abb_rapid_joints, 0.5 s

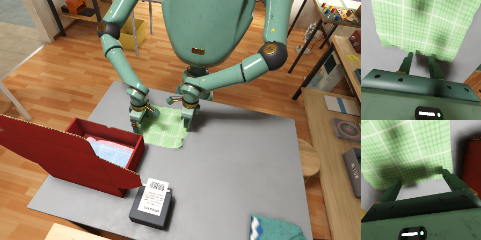R joints 45 30 -76 78 75 -84 -14, 428 -185 27, 1 0 -100, 100 -4 1, 106. L joints 71 7 -118 81 88 -68 13, 376 20 56, 1 -1 -100, -100 0 -1, 40. Torso joints 447. Base. Camera 943 78 784, -61 -10 -79, -23 97 6
T_ROB_R: MoveAbsJ [45.0,29.5,-75.8,77.6,75.0,-84.1,-14.1], vmax, fine, tool0;
T_ROB_R: g_MoveTo 105.6;
T_ROB_L: MoveAbsJ [71.0,7.5,-117.7,80.7,88.2,-67.9,13.0], vmax, fine, tool0;
T_ROB_L: g_MoveTo 40.0;
Set_torso [447.0];
Set_base [0.0,0.0,0.0];

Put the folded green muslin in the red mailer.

T_ROB_R: MoveAbsJ [43.6,31.1,-77.2,84.0,74.3,-86.3,-10.2], vmax, fine, tool0;
T_ROB_R: g_MoveTo 39.7;
T_ROB_L: MoveAbsJ [67.5,2.3,-117.3,71.3,89.0,-66.5,8.9], vmax, fine, tool0;
